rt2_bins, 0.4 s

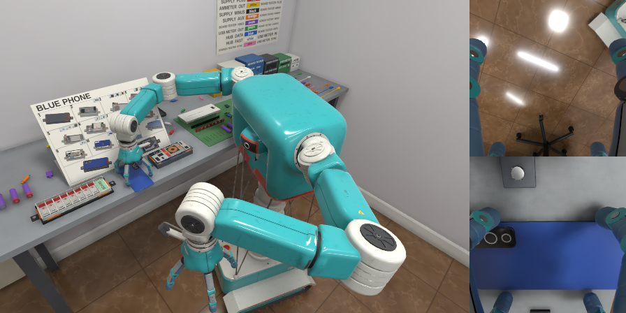R 540 -136 16, 1 0 -100, 41 91 0, 108, tips 0 -60 123, 60 0 123, 0 61 123, -60 0 123. L 423 413 155, 0 0 -100, 0 -100 0, 126, tips 0 73 123, 73 0 123, 0 -73 123, -73 0 123. Base. Camera 500 718 729, -31 -72 -62, -93 36 6

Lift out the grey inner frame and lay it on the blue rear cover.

0 121 124 155 128 128 147 54 128 130 128 125 128 128 128 125 128 130 128 128 128 128 128 128 128 128 0 128 128 128 128 128 128 128 128 128 128 128 128 128 128 128
